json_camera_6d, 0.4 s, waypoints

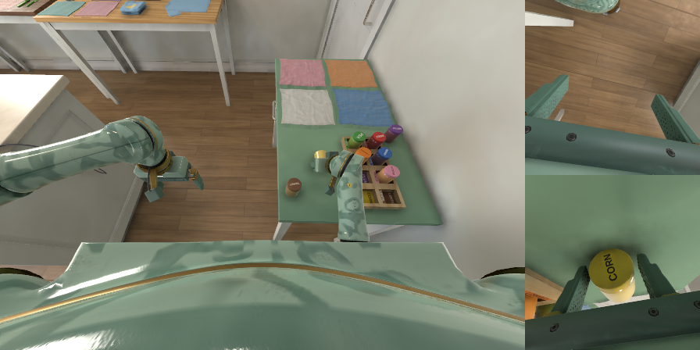R 237 -42 693, 1 -9 100, -100 0 1, 63. L -242 31 516, 0 47 88, -100 0 -1, 110. Base. Head 0 62. Camera 1434, 0 -47 -88
{"right": {"position": [0.237, -0.042, 0.693], "rotation": [0.003, 0.996, 0.087, -1.000, 0.002, 0.007], "gripper": 0.063}, "left": {"position": [-0.242, 0.031, 0.516], "rotation": [0.007, 0.881, -0.473, -1.000, 0.005, -0.007], "gripper": 0.110}, "base": [0.000, 0.000, 0.000], "head": [-0.001, 1.081]}

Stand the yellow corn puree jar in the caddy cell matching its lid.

{"right": {"position": [0.237, -0.042, 0.693], "rotation": [0.003, 0.996, 0.086, -1.000, 0.003, 0.007], "gripper": 0.023}, "left": {"position": [-0.242, 0.031, 0.516], "rotation": [0.007, 0.881, -0.473, -1.000, 0.005, -0.007], "gripper": 0.110}, "base": [0.000, 0.000, 0.000], "head": [0.000, 1.080]}
